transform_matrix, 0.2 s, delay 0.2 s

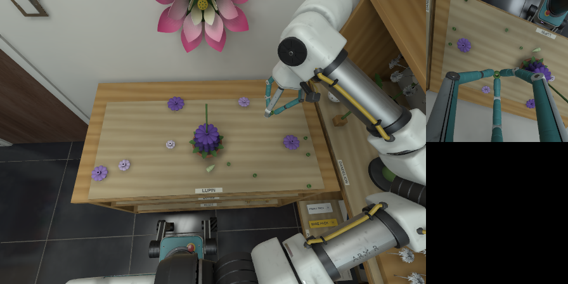R 500 -350 1074, 0 -1 -100, 17 99 -1, 12, tips 0 -13 199, 11 7 199, -10 6 200. Base. Camera 175 -148 1587, 40 -3 -91, -4 -100 2
matrix: -0.986 0.169 0.005 0.500 0.169 0.986 -0.007 -0.350 -0.006 -0.006 -1.000 1.074; gripper: 0.012; thumb: 0.000 -0.013 0.199; index: 0.011 0.007 0.199; middle: -0.010 0.006 0.200
base: 0.000 0.000 0.000

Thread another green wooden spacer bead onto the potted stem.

matrix: -1.000 0.006 -0.001 0.506 0.006 1.000 0.004 -0.240 0.001 0.004 -1.000 1.120; gripper: 0.000; thumb: 0.000 -0.010 0.198; index: 0.006 0.004 0.198; middle: -0.005 0.004 0.198
